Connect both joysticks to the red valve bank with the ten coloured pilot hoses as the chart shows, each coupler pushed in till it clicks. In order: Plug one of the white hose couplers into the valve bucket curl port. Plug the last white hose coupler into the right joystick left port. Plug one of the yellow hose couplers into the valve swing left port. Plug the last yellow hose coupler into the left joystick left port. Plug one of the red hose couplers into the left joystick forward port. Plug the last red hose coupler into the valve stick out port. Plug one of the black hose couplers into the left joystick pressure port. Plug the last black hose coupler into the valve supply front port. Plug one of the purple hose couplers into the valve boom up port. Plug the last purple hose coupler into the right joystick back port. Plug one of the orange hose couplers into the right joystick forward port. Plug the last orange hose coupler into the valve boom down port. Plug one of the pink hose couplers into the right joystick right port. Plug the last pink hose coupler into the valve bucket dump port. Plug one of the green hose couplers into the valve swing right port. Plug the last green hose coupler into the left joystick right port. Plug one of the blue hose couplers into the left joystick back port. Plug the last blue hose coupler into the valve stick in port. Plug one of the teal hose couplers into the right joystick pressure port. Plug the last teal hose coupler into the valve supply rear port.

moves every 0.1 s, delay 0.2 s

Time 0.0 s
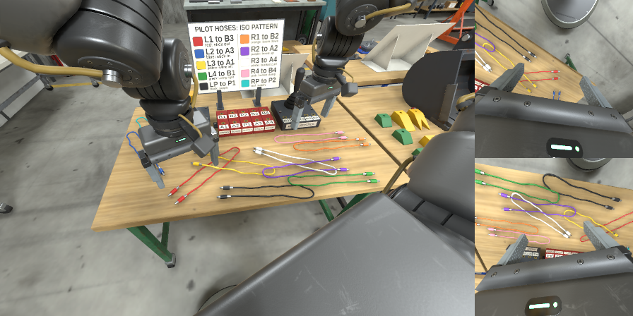C548 R551583364500600500413500450110e597490327 L472578312500600500413500450110e430481268 E470548

hold
R500497500 L500497500
R500491500e500491500 L500491500e500491500
R500482500e500482500 L500483499e500482500
R500475499e500476500 L500475499e500476500
R500471499e500474498 L500471499e500474498
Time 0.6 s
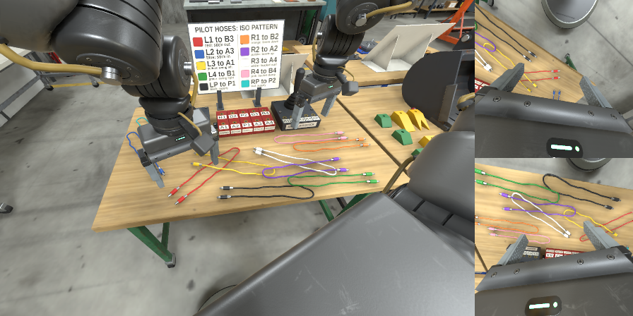C548 R551583364500600500413500450110e597491327 L472578312500600500413500450110e430482267 E470548

R500471499e500474498 L500471500e500474498
R500474500e500475499 L500475500e500475499
R500477500e500477500 L500477500e500477500
R500478500e500478501 L500478500e500478500
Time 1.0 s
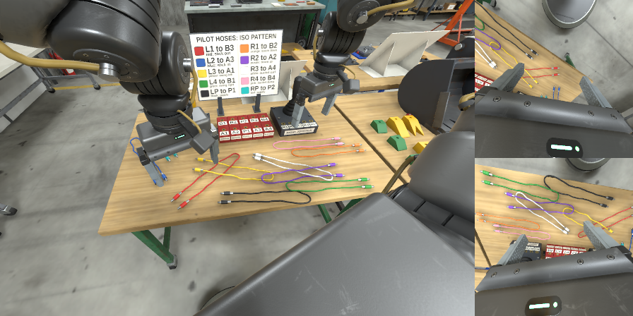C548 R551581364500600500413500450110e597490326 L472577312500600500413500450110e430481267 E470548

R500481500e500479502 L500480500e500479501
R499487500e500483504 L499487500e500483503
Le500491503
L500499500
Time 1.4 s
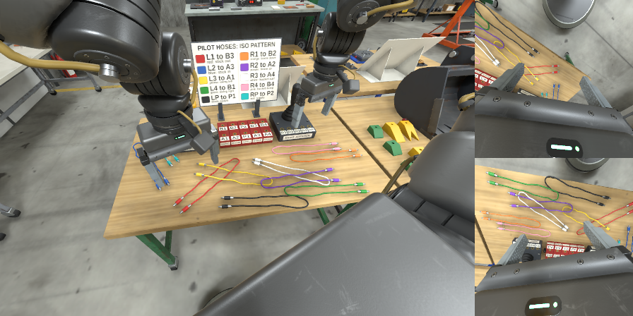C548 R551582365500600500413500450110e597490326 L472577312500600500413500450110e430481267 E470548

R500500500
hold
hold
hold
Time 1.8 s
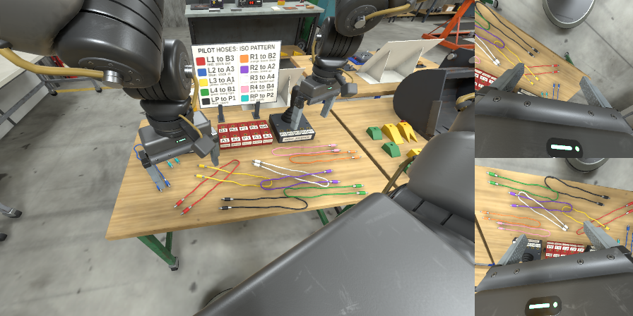C548 R551584364500600500413500450110e597490327 L472579312500600500413500450110e431481268 E470548

B500500495
B500500486
L500500500 B500500475
R502500500 B500500465
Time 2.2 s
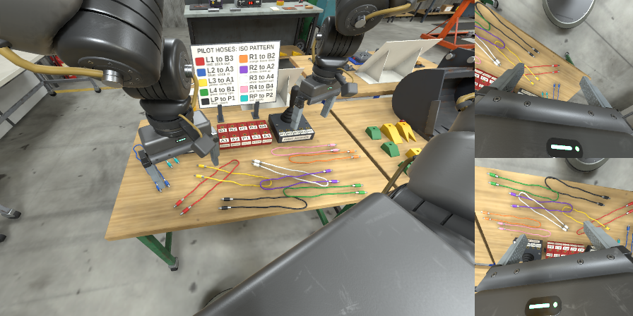C548 R551583364500600500413500450110e597490327 L472578312500600500413500450110e431481268 E470548

R503500499 B500500454
L502500500 B500500445
B500500438
B500500431
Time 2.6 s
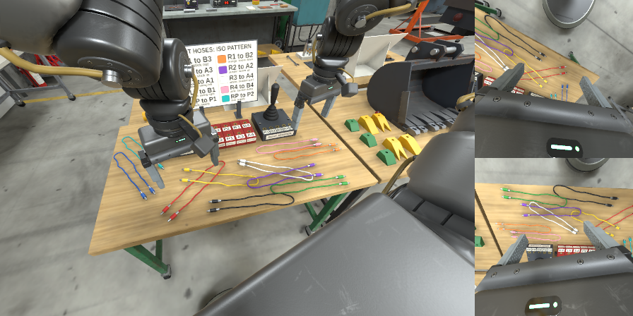C548 R552583364500600500413500450110e595490329 L472578312500600500413500450110e430481266 E470548

R501499499 B500500425
L501499499 B500500421
B500500419
B500500419
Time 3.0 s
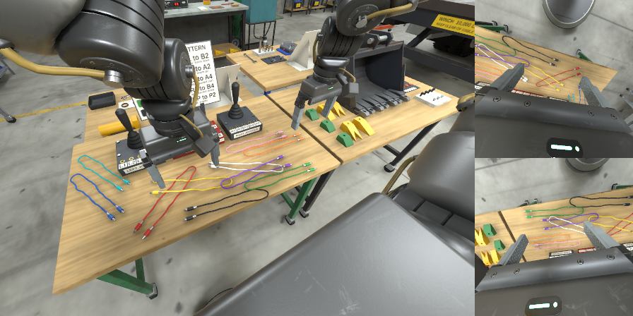C548 R552583364500600500413500450110e594490329 L472579312500600500413500450110e430481266 E470548

R500500500 B500500419
B500500421
B500500424
B500500430
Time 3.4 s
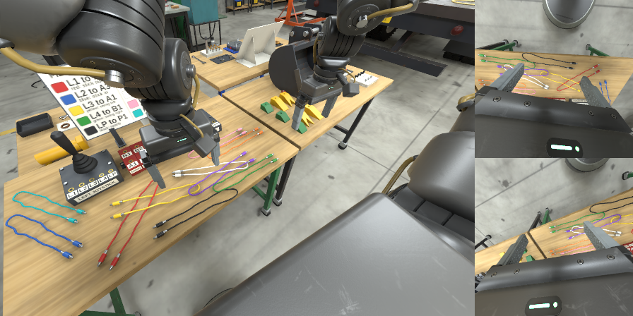C548 R552583364500600500413500450110e594490329 L472578312500600500413500450110e429481266 E470548

R499499499 B500500436
B500500444
B500500453
R498499500 L498500500 B500500461
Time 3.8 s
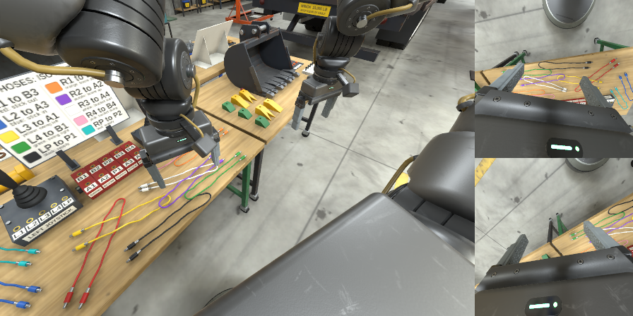C548 R552583364500600500413500450110e595490329 L472578312500600500413500450110e430481266 E470548

R498500500 L498500500 B500500472
R498500500 B500500482
R498500500 L498500499 B501500493
B508500499
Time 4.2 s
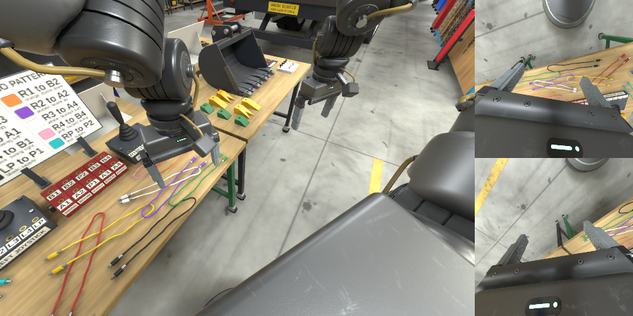C548 R551583364500600500413500450110e596490327 L472578312500600500413500450110e430481268 E470548

B520500501
B534500501
R497502505 B546500501
B555500500
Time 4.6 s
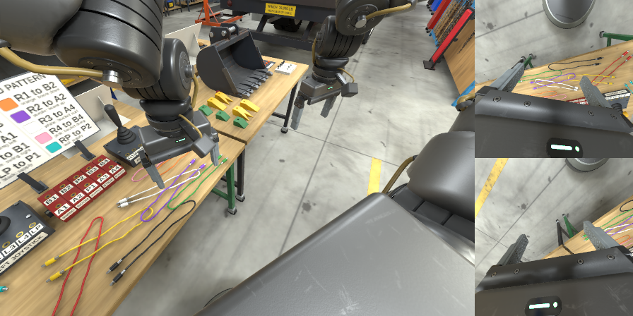C548 R551583365500600500413500450110e597490327 L472578312500600501413500450110e431481268 E470548

B561500500
B564500500
B563500500
B560500499
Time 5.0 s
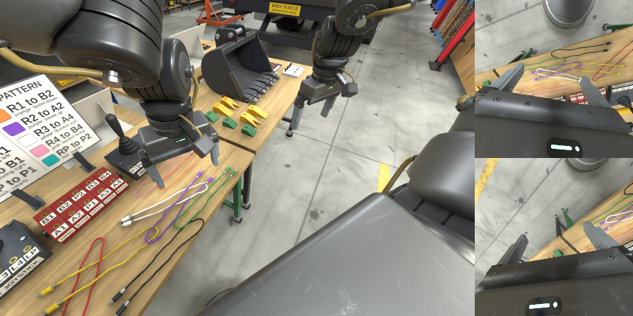C548 R551583364500600500413500450110e598490324 L472579312500600500413500450110e432481265 E470548

B553500499
B543500499
B532500500
B519500500
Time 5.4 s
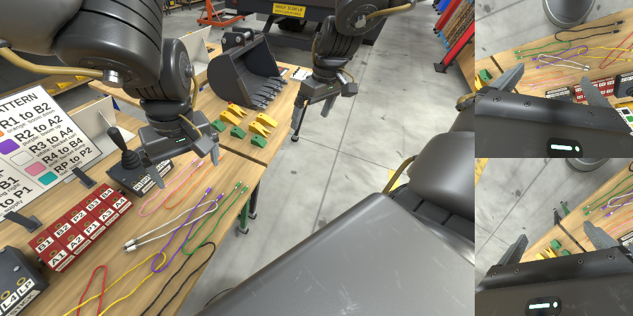C549 R551584364500600500413500450110e598490324 L472579312500600500413500450110e432481265 E470548

B506500502
B500500509
B499500520
B499500531
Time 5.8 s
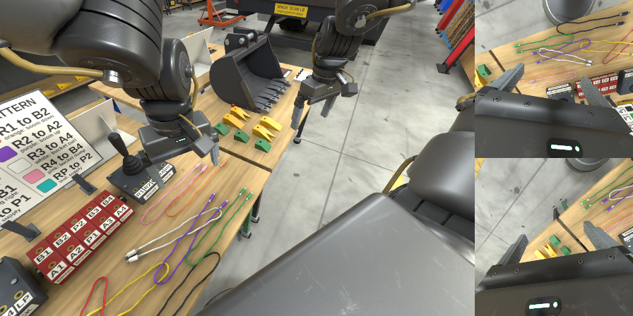C549 R551584364500600499413500450110e597490326 L472579312500600500413500450110e431481267 E470548

R496501503 L496501502 B500500542
B500500552
B500500561
B500500567
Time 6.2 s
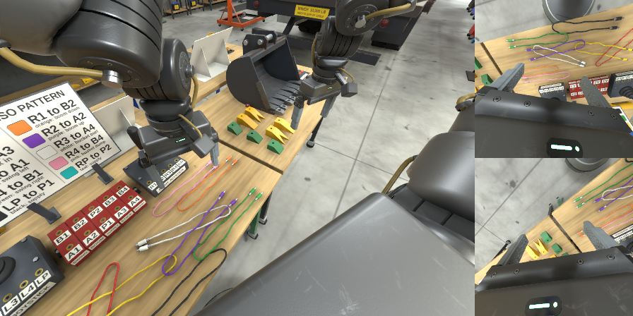C548 R551584365500600500413500450110e598490325 L472578312500600500413500450110e431481269 E470548

R499498498 B500500572
B500500577
B500500580
B500500581
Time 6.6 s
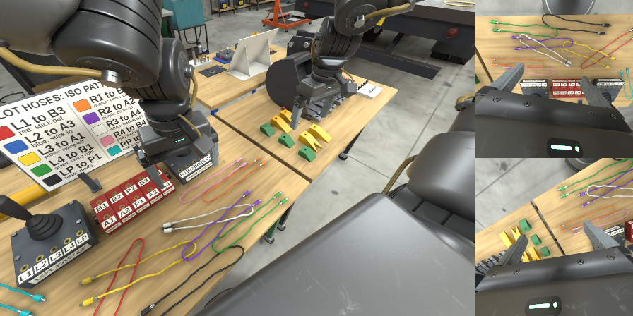C548 R551583365500600500413500450110e599490325 L472578312500600500413500450110e432481270 E470548

L499500500 B500500582
B500500579
B500500574
B500500570
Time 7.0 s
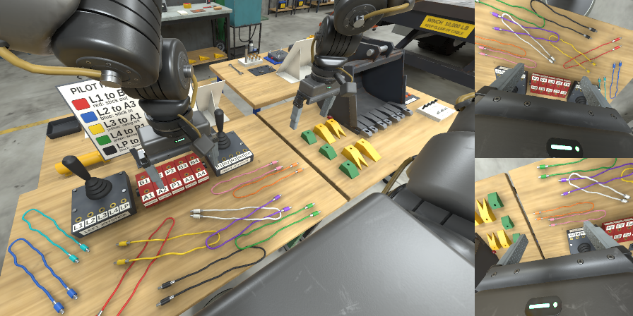C548 R551583365500600500413500450110e599490324 L472578312500600500413500450110e432481270 E470548

B500500564
B500500556
R501500499 B500500546
L501500499 B500500536
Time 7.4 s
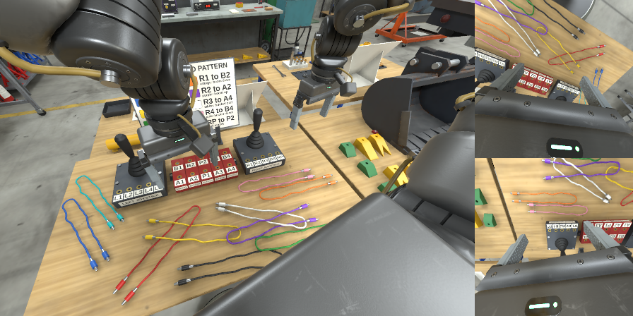C548 R551583365500600500413500450110e598490325 L472578312500600500413500450110e431481269 E470548

B500500525
R502500499 B500500514
L502500500
R502500500
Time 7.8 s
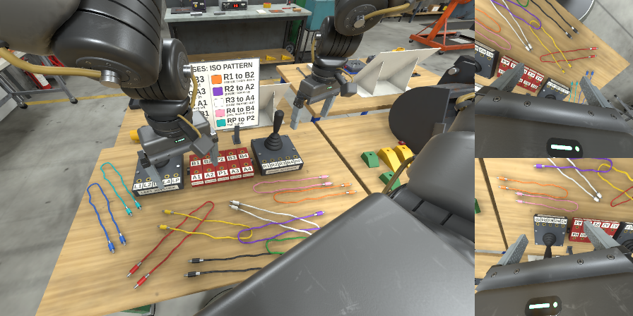C548 R551583365500600500413500450110e597490327 L472579312500600500413500450110e431481268 E470548

hold
hold
hold
E501500
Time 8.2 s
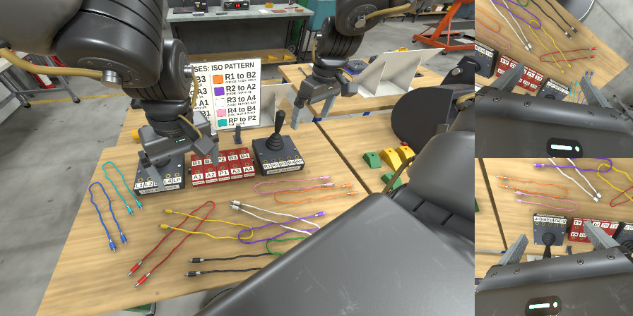C548 R551583365500600500413500450110e596490327 L472579312500600500413500450110e430481268 E470548

E516504
E541510
E565516
E574518
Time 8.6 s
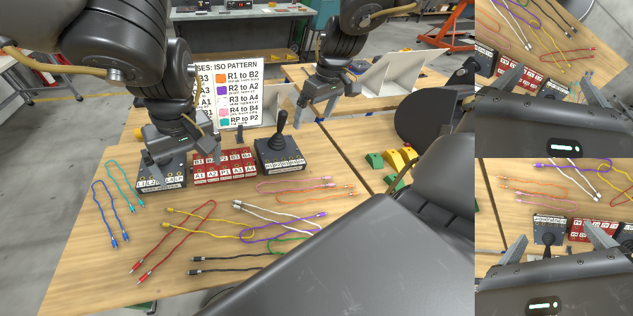C549 R555583363500600500412500453110e599490324 L474578313500600500412500453110e432481270 E472549

E559515
hold
hold
hold
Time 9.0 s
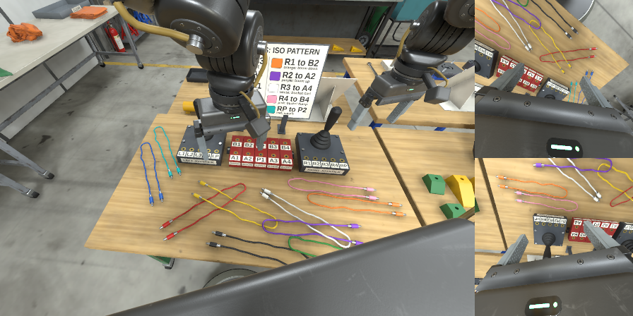C553 R589582344500600500402500479110e621489294 L497577317500600500402500478110e445480288 E488553

hold
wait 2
R500501500500500500460 L500500500500500500460
R503506501501498502460 L501500502500497498460
R506513502503496505460 L503499504500493494460
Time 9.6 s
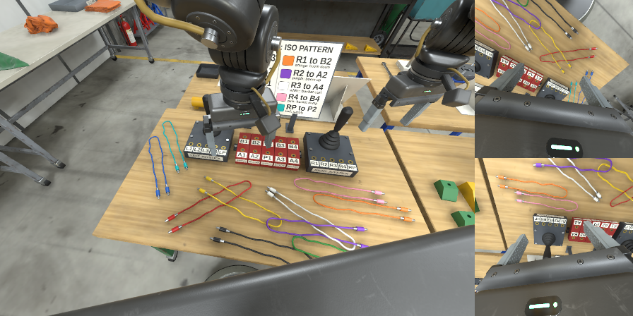C553 R592582341500600500402500482110e623488291 L500577317500600500402500481110e446479290 E490553

R511527504507492509460 L505498509499487489460
R513541505511488512460 L507496513498481484460
R510557505515485514460 L507495518497474479460
R503565504518484515464 L506494522495469477470
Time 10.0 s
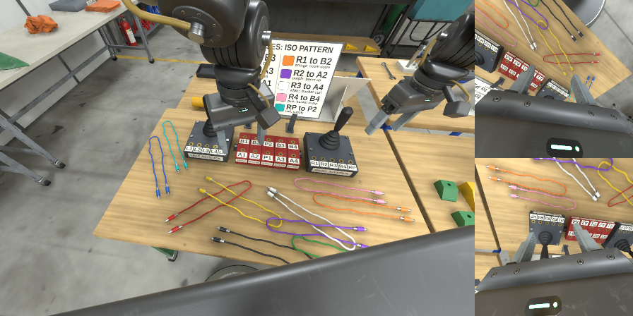C553 R595589342492600505404493474070e629494289 L501577320510600500405509470064e442481292 E490553

R490568501519485514500 L502493525493467476500
R478567499519486513500 L497493527492466476500
R465564497519488510500 L492492529491465476500
R456557497518489508500 L486493530489465477500
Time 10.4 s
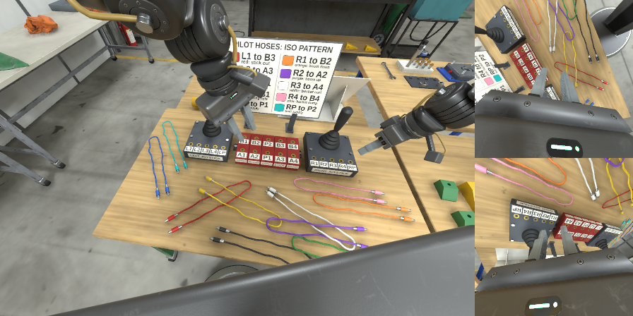C553 R596610343472594521412484455027e647524280 L503575327535594502426529439027e422490299 E490553

R447551494517491506500e498592487 L481494532487465476500e447535503
R443544493515492506500e489590488 L478496533487465477500
R437537492514493505500e480587490 L473498534486464477500
R434531491512494504500 L468499534485464477500
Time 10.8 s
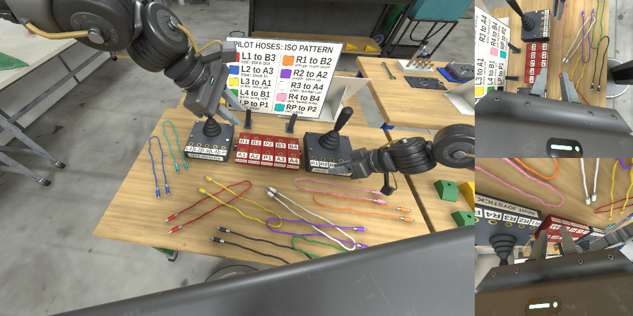C553 R578636341456581538423487437027e652560273 L498572340561578514481533408027e401503303 E490553

R431522490511494503500 L461502533484465477500
R430516489510494502500 L455504533484464477500
R435511490509494501500 L449507531483464477500
R445509491507495501500 L446509529483464477500
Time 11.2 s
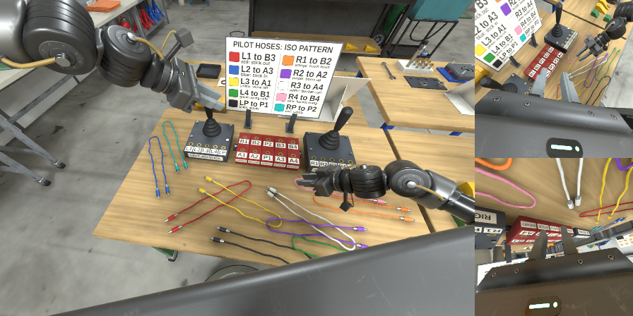C553 R552647338448572546430494429027e642593271 L484572353571562533534511406027e383517300 E490553

R462515493505497501500 L441514526483464476500e460534473
R478520496 L438516523485464477500
R490521498501499500500 L434518519485465477500
R497516499 L430520515485465477500
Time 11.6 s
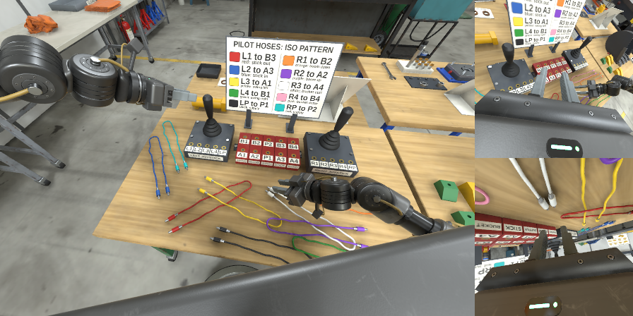C553 R533652335444567549434500425027e628613269 L463576364568549555571474435027e367531291 E490553

R500509500 L426522510486465477500e471526464
L425523505487465478500e474521463
L424524500489466479500e476518462
L426524495490468481500e481516461
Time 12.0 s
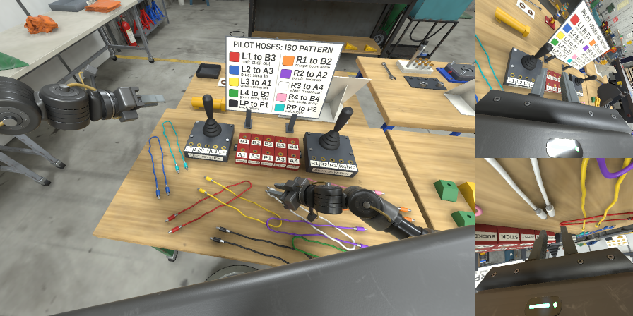C553 R531658334444567548435500424027e624618265 L439583369554544572580445474027e355543278 E490553

L431522492492470483500e482513464
L441518490494474485500e487510469
L457513491496481490500
L472509494497488494500
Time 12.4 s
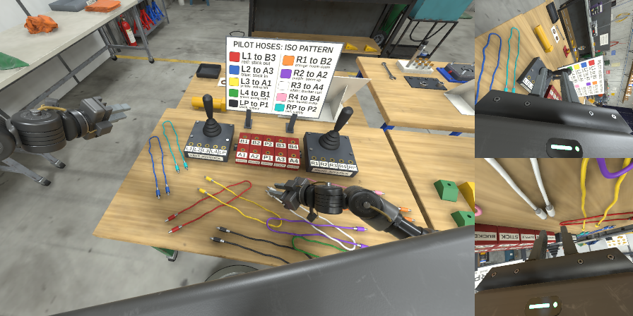C553 R531658334444567549435500424027e624618265 L408593368528543586561423519027e346549263 E490553

L488503497499494497500
L496501499
L500500500
hold
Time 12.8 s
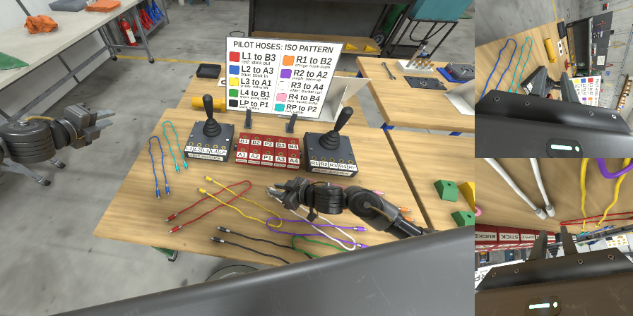C553 R531657334444567549435500424027e624618265 L398596365519544588551419530027e344551257 E490553

hold
R500511498500500500492
R499521497
R499523497
R500517499
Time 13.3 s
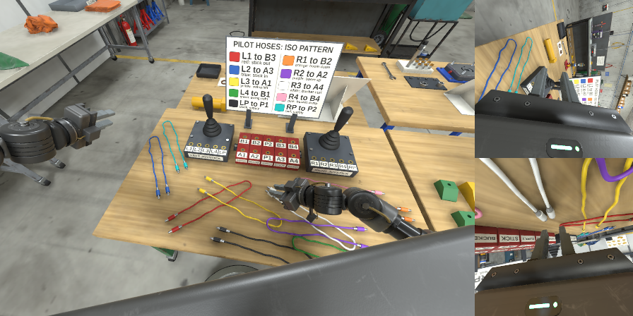C553 R531659334444567549435500424022e624619264 L398596365518544588551419530027e344551256 E490553

R500511500
R500508500
R500506500
R500507500500500500500
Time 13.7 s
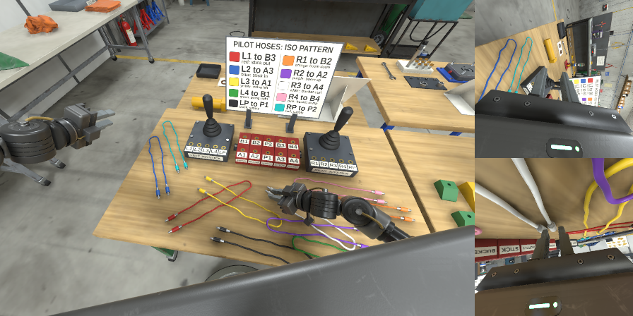C553 R531666334444567549435500424019e621622260 L398596365518544588551419530027e344551257 E490553

R500507501
R500505501
hold
hold
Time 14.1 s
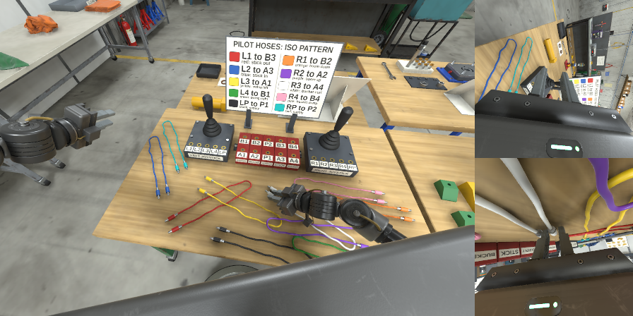C553 R531668334444567549435500424019e620623258 L398596365518544588551419530027e344551256 E490553

hold
R500500500500500500481
hold
hold
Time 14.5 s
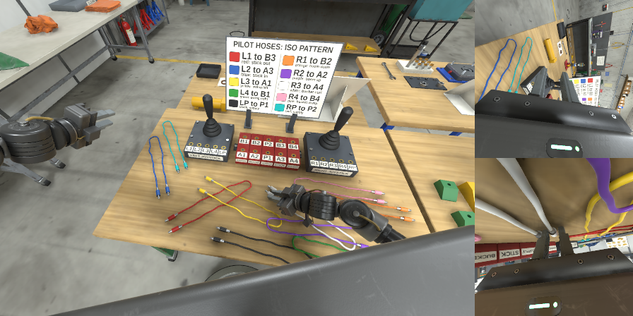C553 R531669334444567549435500424019e620623258 L398596365518544588551419530027e344551257 E490553

hold
hold
hold
R500492500
R500483500
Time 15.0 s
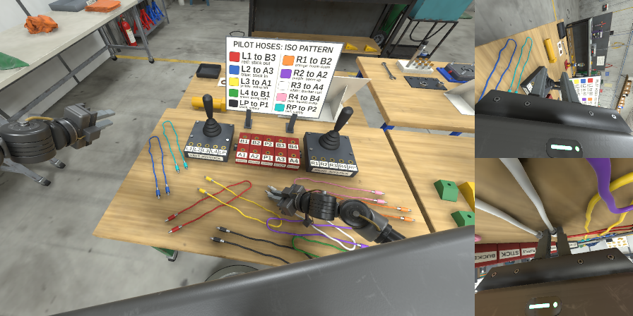C553 R531669334444567549435500424013e620623258 L398596365518544588551419530027e344551257 E490553

R500471501501498499500
R499464502504495497500
R497466506508489492500
R495474509513482487500
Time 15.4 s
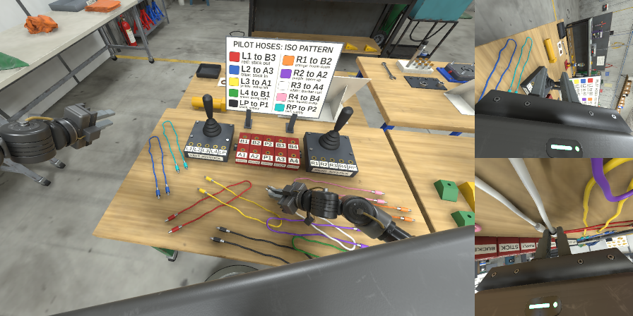C553 R531663334444567549435501424013e622621261 L398596365518544588551419530027e344551257 E490553

R496483514519475481500
R497489516523471477500
R501491519525468474500
R503491519525468472500
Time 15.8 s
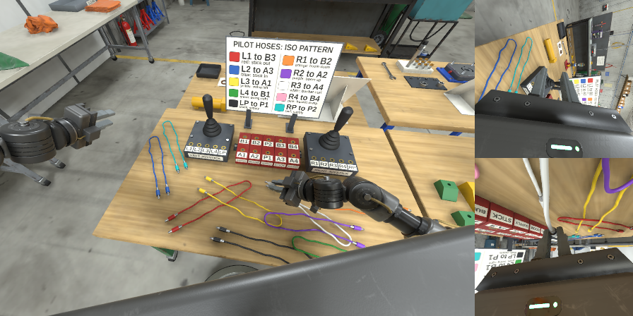C553 R530652337444568548455523414013e624616272 L398596365518544588551419530027e344551257 E490553

R508491520525468471500
R511491521524469471500
R515490522524469470500
R518489523523469469500
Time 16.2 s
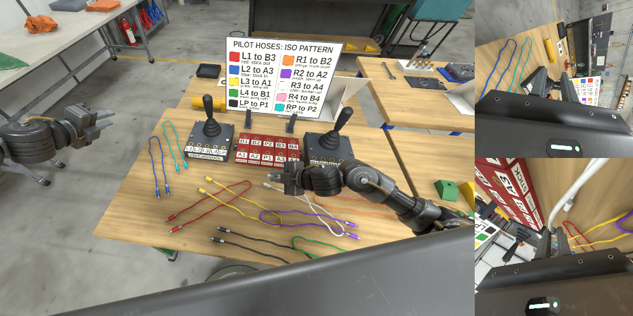C553 R531649344449571548508560420013e623612284 L398596365518544588551419530027e344551257 E490553

R521489522522470469500
R525487524522470468500
R529486524521471467500
R532485524520471467500
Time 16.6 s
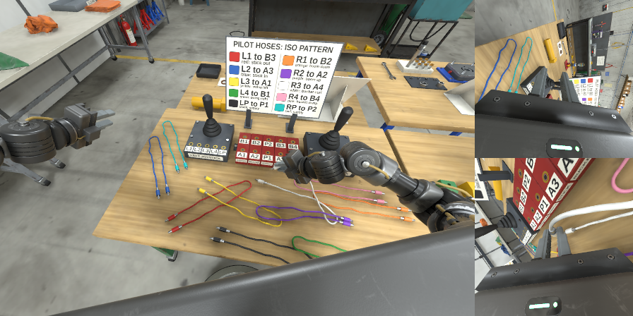C553 R536645352456574551555567450013e624605293 L398596365518544588551419530027e344551257 E490553

R534484524518473466500
R535485523516475467500
R531492523513479471500
R525504522510483476500
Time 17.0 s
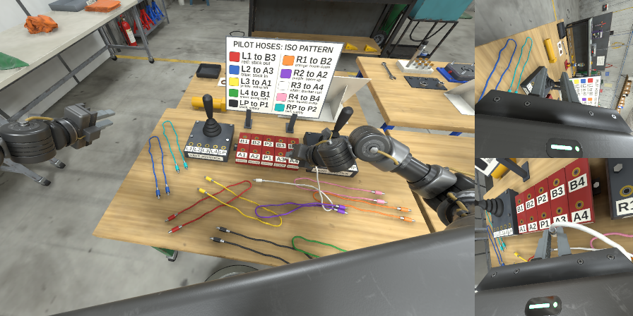C553 R549639363469576558593537501013e628597298 L398596365518544588551419530027e344551257 E490553

R514518521507489485500
R506528519504494492500
R501527514
R499520508501500499500
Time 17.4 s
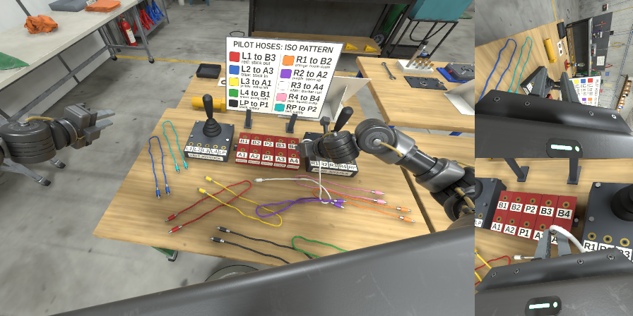C553 R559640371480575563596503527013e629595298 L398596365518544588551419530027e344551257 E490553

R498510503
hold
R500500500
R500500500
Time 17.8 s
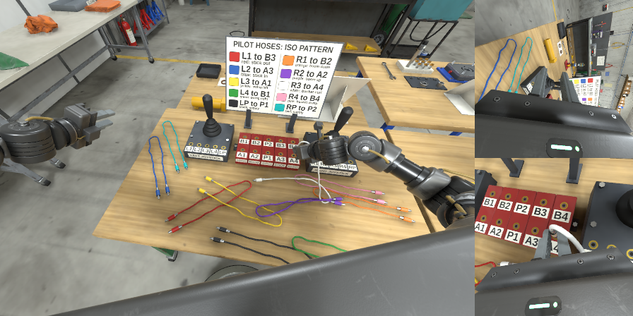C553 R559648375481575564596500529013e627600296 L398596365518544588551419530027e344551256 E490553

hold
hold
R500504500
R500508499
R500510499
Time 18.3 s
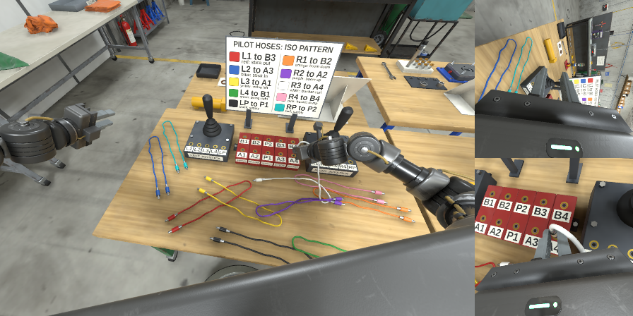C553 R559648376481574564596500529013e627600296 L398596365518544588551419530027e344551256 E490553

R500508500
R500506500
R500504500
hold
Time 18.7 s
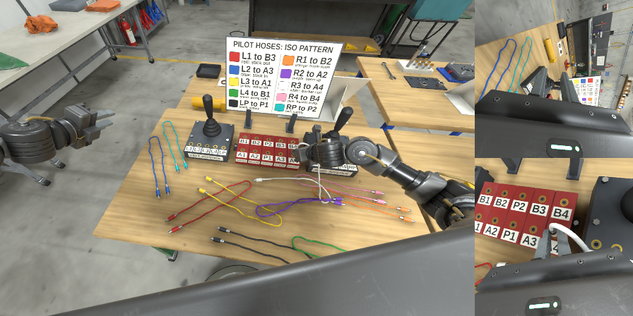C553 R559652375481575564596500529013e627601294 L398596365518544588551419530027e344551257 E490553

R500502500
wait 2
R500506499499499500500
R500511499498499499500
R500514499
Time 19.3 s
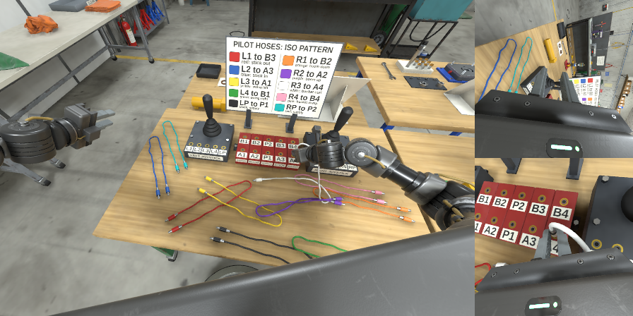C553 R559652376481574564596500529013e627602294 L398596365518544588551419530027e344551257 E490553

R500514499497500499500
R500516499
R501518499
R500516499497499499500
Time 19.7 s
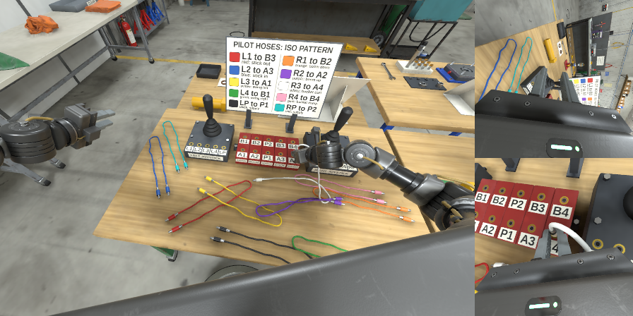C553 R559654376481574564596500529013e626602294 L398596365518544588551419529027e344551257 E490553

R501512499
R500508499498500499500
R500503499499500500500
R500502500
